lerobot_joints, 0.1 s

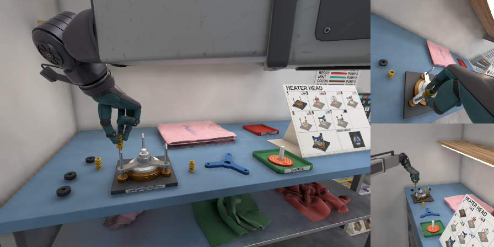R joints -57 89 176 -37 -89 91, 504 506 140, 0 0 -100, 84 -54 0, 10, tips 15 33 122, 24 60 122, 6 58 123, -8 29 70, -17 31 61. Torso joints 715. Base. Camera 68 422 291, 95 -18 -26, -18 -98 2
{"j1.pos": -57.3, "j2.pos": 88.8, "j3.pos": 175.7, "j4.pos": -36.8, "j5.pos": -89.1, "j6.pos": 90.7, "grip.pos": 11, "thumb_x.pos": 14.7, "thumb_y.pos": 33.4, "thumb_z.pos": 121.6, "index_x.pos": 23.7, "index_y.pos": 59.8, "index_z.pos": 122.3, "middle_x.pos": 6.1, "middle_y.pos": 57.6, "middle_z.pos": 122.5, "ring_x.pos": -7.8, "ring_y.pos": 28.8, "ring_z.pos": 69.5, "little_x.pos": -16.9, "little_y.pos": 30.7, "little_z.pos": 61.5, "t1.pos": 714.8, "forward.pos": 0.0, "left.pos": 0.0, "turn_left.pos": 0.0}

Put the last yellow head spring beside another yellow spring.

{"j1.pos": -57.0, "j2.pos": 90.5, "j3.pos": 170.0, "j4.pos": -36.9, "j5.pos": -90.7, "j6.pos": 90.0, "grip.pos": 0, "thumb_x.pos": 15.0, "thumb_y.pos": 40.0, "thumb_z.pos": 119.9, "index_x.pos": 22.9, "index_y.pos": 55.9, "index_z.pos": 121.4, "middle_x.pos": 6.1, "middle_y.pos": 54.5, "middle_z.pos": 121.5, "ring_x.pos": -8.0, "ring_y.pos": 28.7, "ring_z.pos": 67.4, "little_x.pos": -16.2, "little_y.pos": 30.7, "little_z.pos": 61.2, "t1.pos": 714.8, "forward.pos": 0.1, "left.pos": 0.1, "turn_left.pos": 0.0}
